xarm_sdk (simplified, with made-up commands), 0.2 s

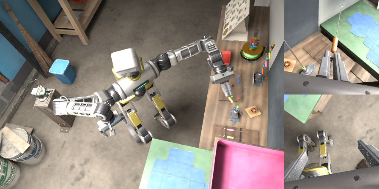R 298 -272 353, 0 0 -100, 0 -100 0, 110. L 501 323 330, 76 -22 -62, -28 -96 0, 8. Base. Camera 863 -241 1388, -52 16 -84, 55 82 -19
right.set_servo_cartesian([298.3, -271.8, 353.4, -180.0, 0.0, 0.0])
right.set_gripper_position(850)
left.set_servo_cartesian([500.5, 322.6, 329.8, -179.9, -52.0, -16.4])
left.set_gripper_position(64)
base.move(0.0, 0.0, 0.0)

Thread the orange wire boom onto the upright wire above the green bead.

right.set_servo_cartesian([298.4, -271.9, 353.4, -180.0, 0.0, 0.0])
left.set_servo_cartesian([487.3, 358.9, 365.2, -179.9, -49.8, -25.8])
left.set_gripper_position(47)
